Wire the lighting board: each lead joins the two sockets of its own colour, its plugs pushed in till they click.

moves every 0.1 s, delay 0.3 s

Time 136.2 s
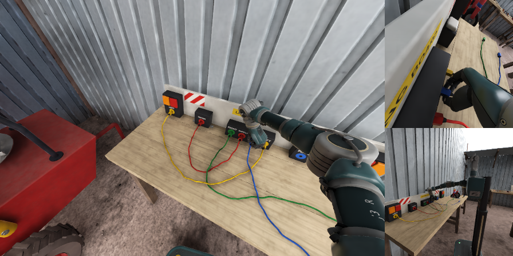C546 R580642363491598520575520437013t515533624i524562625m505561624r490543556l478542551e583569293

R501497512t502520493i498484495m501487494
R501497512t503522492i498486496m501489496
R501495512
R500497513
R500498514
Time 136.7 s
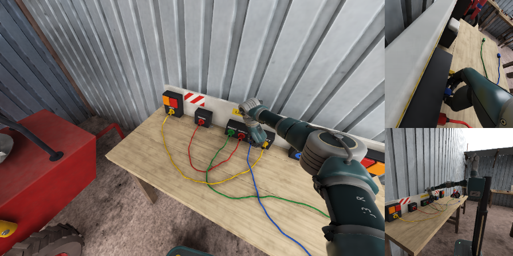C545 R581642365490598518574519436013t514536623i524565626m505563625r490543556l478542551e580570295

R499497514
hold
R500498507
R501499500
R501500496
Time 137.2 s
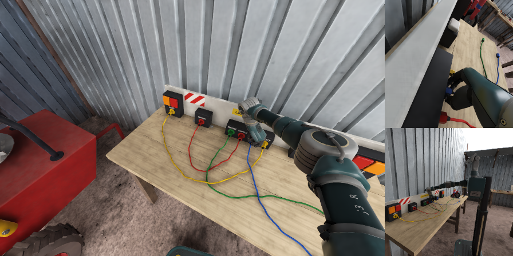C545 R581642367491598518574519435012t513539622i524567627m504566626r490543556l478542551e577570297

R500500495
hold
R498500498t503521491m500488495
hold
hold
